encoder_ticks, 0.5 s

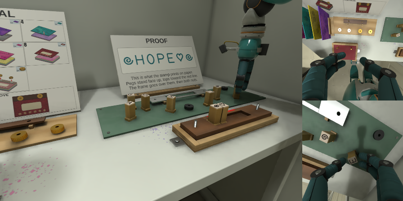R joints 114 92 -116 86 -71 64 -110, 488 -499 846, 0 -1 -100, 49 -87 1, 30, tips 0 -24 145, 12 23 147, -12 23 147. L joints 116 64 -62 109 -70 103 -15, 436 137 1057, 0 0 -100, 0 -100 0, 34, tips 0 26 145, 12 -25 146, -12 -25 146. Torso joints 420. Base. Camera 185 -39 989, 84 -39 -38, -42 -91 0
3344,3097,733,3031,1240,2775,802,30,0,-24,145,12,23,147,-12,23,147,3367,2777,1338,3289,1249,3217,1875,34,0,26,145,12,-25,146,-12,-25,146,420,0,0,2048

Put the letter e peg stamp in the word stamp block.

3343,3098,733,3032,1240,2774,802,13,0,-15,145,12,14,147,-12,15,147,3367,2777,1338,3289,1249,3217,1875,34,0,26,145,12,-25,146,-12,-25,146,420,0,0,2048
